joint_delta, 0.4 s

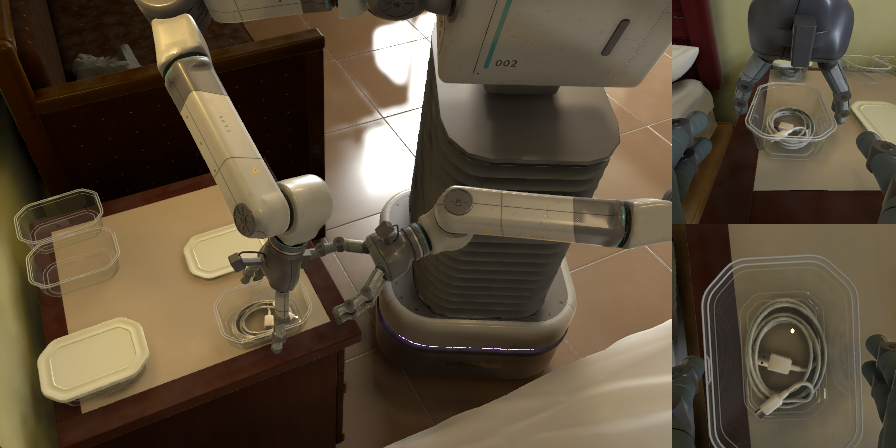R joints 1 87 -10 120 -128 71 17, 436 -458 590, 12 -29 -95, -92 -40 0, 126, tips 0 -73 145, 12 72 147, -12 72 147. L joints 62 0 -96 93 153 32 -18, 401 -354 624, 40 -89 -22, -91 -41 0, 118, tips 0 68 146, 12 -67 146, -12 -67 146. Torso joints 92. Camera 1012 -318 1424, -68 -2 -73, -4 100 1

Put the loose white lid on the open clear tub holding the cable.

R540700430545623383563500t500500500i500499500m500500500 L500500500500500500500500t500500500i500500500m500500500
